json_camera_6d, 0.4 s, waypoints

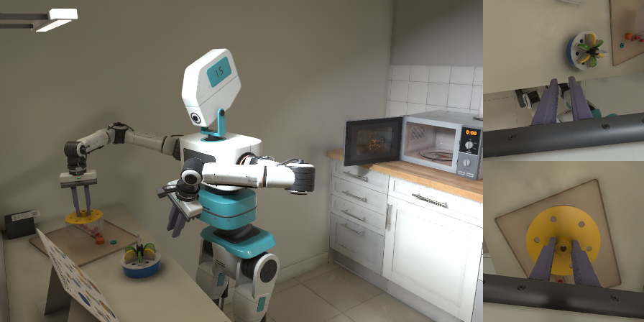R -625 204 1582, 2 96 27, -95 11 -31, 28. L -217 222 1279, -31 74 59, -60 -64 48, 20. Base. Camera 778, -3 -96 -27
{"right": {"position": [-0.625, 0.204, 1.582], "rotation": [0.326, 0.251, -0.911, -0.945, 0.110, -0.308], "gripper": 0.028}, "left": {"position": [-0.217, 0.222, 1.279], "rotation": [-0.733, 0.209, -0.647, -0.603, -0.639, 0.478], "gripper": 0.020}, "base": [0.000, 0.000, 0.000]}

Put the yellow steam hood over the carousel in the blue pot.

{"right": {"position": [-0.496, 0.171, 1.506], "rotation": [0.585, 0.199, -0.786, -0.811, 0.179, -0.557], "gripper": 0.024}, "left": {"position": [-0.217, 0.222, 1.279], "rotation": [-0.733, 0.208, -0.647, -0.603, -0.639, 0.478], "gripper": 0.020}, "base": [0.000, 0.000, 0.000]}
